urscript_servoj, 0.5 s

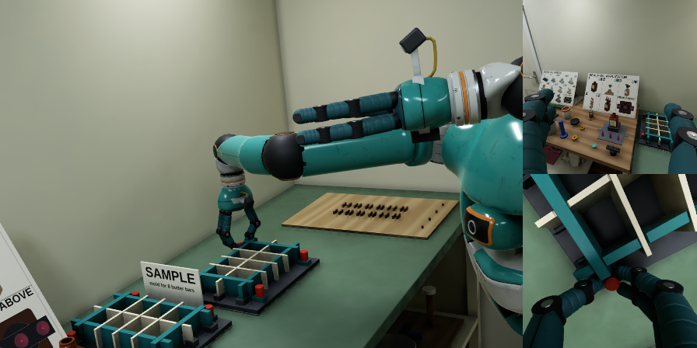R joints 114 27 112 86 89 85 78, 443 -569 846, 1 2 -100, 97 23 1, 13, tips 0 -16 145, 12 13 146, -12 15 146. L joints 73 76 2 133 -119 64 -50, 512 169 1260, 86 -50 -7, -51 -86 -8, 126, tips 0 75 145, 12 -74 147, -12 -74 147. Torso joints 402. Base. Camera 789 851 1394, -27 -93 -25, -94 31 -11
servoj([1.9860, 0.4704, 1.9552, 1.4971, 1.5497, 1.4782, 1.3666]) # right
rq_move(229) # right
set_thumb([0.000, -0.016, 0.145]) # right
set_index([0.012, 0.013, 0.146]) # right
set_middle([-0.012, 0.015, 0.146]) # right
servoj([1.2758, 1.3237, 0.0336, 2.3298, -2.0707, 1.1089, -0.8791]) # left
rq_move(0) # left
set_thumb([0.000, 0.075, 0.145]) # left
set_index([0.012, -0.074, 0.147]) # left
set_middle([-0.012, -0.074, 0.147]) # left
set_torso([0.402])
set_base([0.000, 0.000, 0.0000])

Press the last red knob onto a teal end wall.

servoj([2.0610, 0.4891, 1.9092, 1.4991, 1.4777, 1.5165, 1.3712]) # right
rq_move(165) # right
set_thumb([0.000, -0.031, 0.145]) # right
set_index([0.012, 0.030, 0.146]) # right
set_middle([-0.012, 0.030, 0.147]) # right
servoj([1.2799, 1.3248, 0.0340, 2.3291, -2.0684, 1.1103, -0.8789]) # left
set_base([0.000, 0.000, -0.0001])
